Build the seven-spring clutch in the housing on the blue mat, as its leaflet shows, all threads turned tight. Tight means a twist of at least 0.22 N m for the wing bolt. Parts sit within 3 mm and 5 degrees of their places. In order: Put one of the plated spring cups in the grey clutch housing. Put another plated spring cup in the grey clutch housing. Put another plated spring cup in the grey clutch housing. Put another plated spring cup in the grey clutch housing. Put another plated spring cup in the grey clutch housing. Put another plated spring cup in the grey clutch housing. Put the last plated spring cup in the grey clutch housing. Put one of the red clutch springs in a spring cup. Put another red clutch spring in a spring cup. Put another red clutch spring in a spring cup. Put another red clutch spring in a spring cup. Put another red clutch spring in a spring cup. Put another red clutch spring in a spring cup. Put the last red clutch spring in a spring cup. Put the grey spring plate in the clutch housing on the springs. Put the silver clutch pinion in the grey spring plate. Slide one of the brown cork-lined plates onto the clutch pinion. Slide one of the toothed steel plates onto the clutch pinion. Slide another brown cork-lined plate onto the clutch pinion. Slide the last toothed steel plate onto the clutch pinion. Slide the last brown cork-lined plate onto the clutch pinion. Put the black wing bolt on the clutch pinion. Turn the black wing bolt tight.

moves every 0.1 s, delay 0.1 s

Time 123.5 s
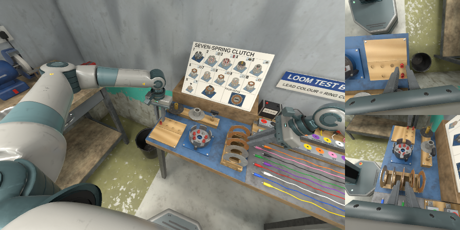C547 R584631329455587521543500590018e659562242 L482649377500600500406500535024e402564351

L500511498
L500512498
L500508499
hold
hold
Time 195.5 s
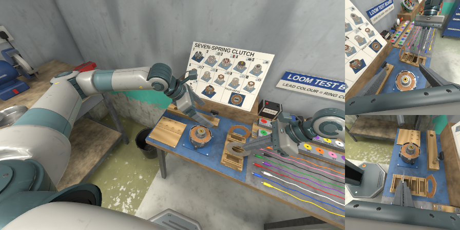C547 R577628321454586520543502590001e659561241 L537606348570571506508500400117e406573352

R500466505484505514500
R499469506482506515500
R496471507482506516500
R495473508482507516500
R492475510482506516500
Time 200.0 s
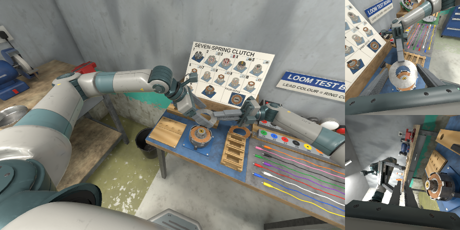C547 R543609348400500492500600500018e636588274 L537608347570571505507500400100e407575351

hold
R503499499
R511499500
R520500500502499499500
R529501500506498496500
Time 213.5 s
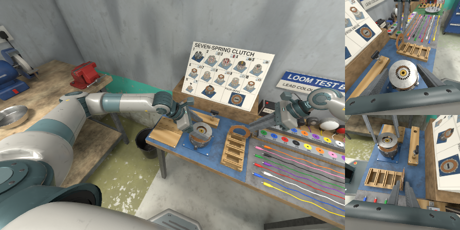C547 R593631348455586522543500590018e654561254 L538633348571571506508500400100e405591345

L499500499
L499502498
L499504498
L499506498
L499507499
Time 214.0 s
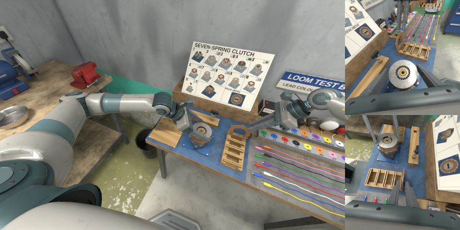C547 R593631348455586522543500590018e654561254 L538634347571571506508500400100e405591345

L499507499
L499507500
L499506499
L499506499
L500506499
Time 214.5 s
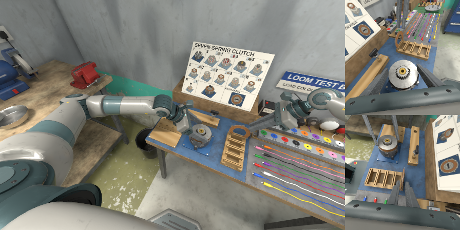C547 R593631348455586522543500590018e654561254 L537637347571571506508500400100e405593344

L500507499
L500507499
L499507499
L499506499
L499504499
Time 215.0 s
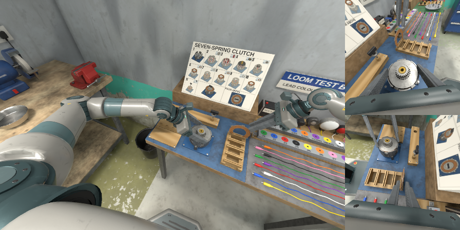C547 R593631348455586522543500590018e654561254 L538640347571571506508500400100e405595344

hold
L499499499
hold
hold
L500499499500500500500
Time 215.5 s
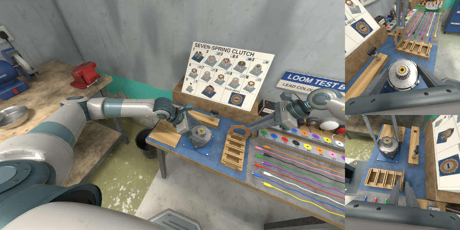C547 R593631348455586522543500590018e654561255 L538640348571570506508500400100e405595343

hold
L500498499
L499494499
L499489499
L499485499
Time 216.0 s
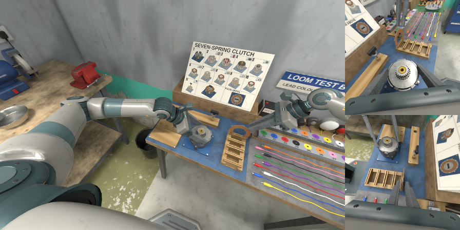C547 R593631348455586522543500590018e655561255 L538639347571570506508500400100e405595343

L499483499
L500483499
L500485500
hold
hold
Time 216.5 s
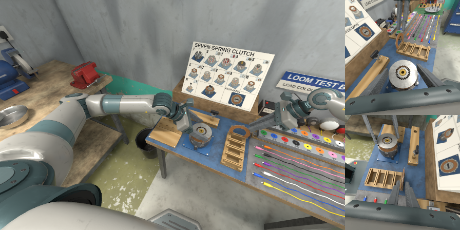C547 R593631348455586522543500590018e654561254 L538634348571570506508500400100e405593345

L499497499
hold
hold
hold
L499501499
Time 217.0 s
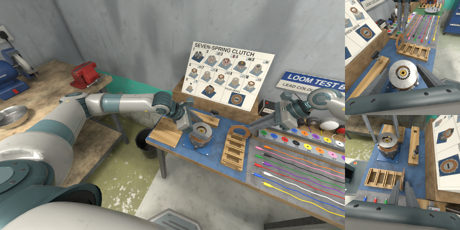C547 R593631348455586522543500590018e654561254 L538633348571570506508500400100e405592345

L500503498
L499505498
L500505498
L499505499
L499506499
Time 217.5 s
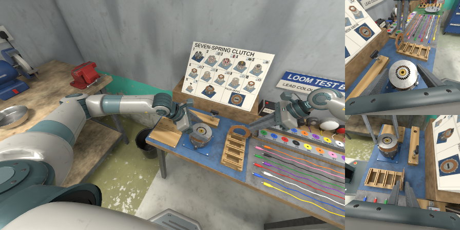C547 R593631348455586522543500590018e654561254 L538635347571570506508500400100e405593345

L499506499
L499506499
L500506500
L500506499
L500506499
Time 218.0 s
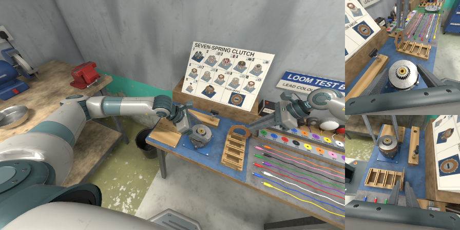C547 R593631348455586522543500590018e654561254 L538637347571570506508500400100e405594344

L499506499
L499505499
L499505499
L499504499
hold
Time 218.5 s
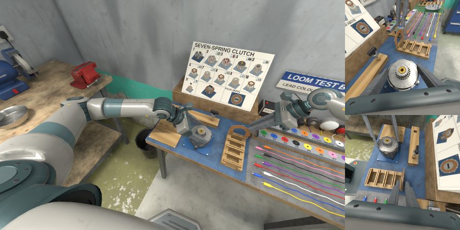C547 R593631348455586522543500590018e654561254 L538640347571570506508500400100e405596343

hold
hold
hold
R496505501 L500501499500500500512
R493510502
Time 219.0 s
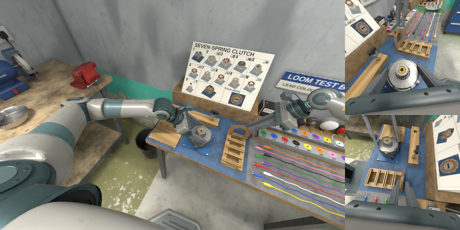C547 R593631348455586522543500590018e654561255 L538640347571570506508500400100e405596343

R490515503
R490516504 L499500499
R492512503 L499492499
R495507501500500500482 L499483499
L499468499500500501503
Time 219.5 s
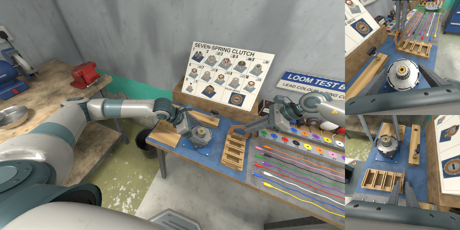C547 R590636350454586521543500590018e653564257 L537640347571570506508500400112e404596343

L500454499500500501514
L500441500e505467516
R499499499 L499434499e506462517
R499493499 L498432500e505460516
R499484499 L497436500e505463514
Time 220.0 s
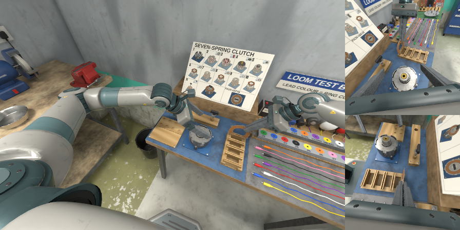C547 R590636350454586521543500590002e653564257 L537621348570571506508500400126e406588347

R500470499499501501500 L497447500e505469511
R500459500497501503500 L498460500
R500456500492503507500 L498476499
R499457501487504511500
R498462502484505514500 L499495499
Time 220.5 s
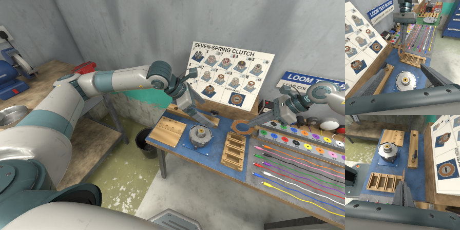C547 R590625350452585519544506589002e653560257 L537604348570571506508500400126e407576351

R496466502482505515500
R493469501482506516500
R489471499482506516500
R486474498482506516500
R482478498482506516500e488502520
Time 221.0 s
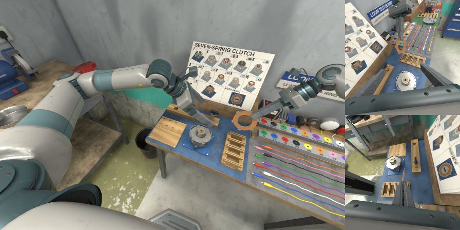C547 R588613350436577504547535581002e650558264 L537603348570571506508500400126e407575351

R478483497481506516500
R475487497481506516500
R473492496481506515500
R472495495481506516500
R471498495482506516500
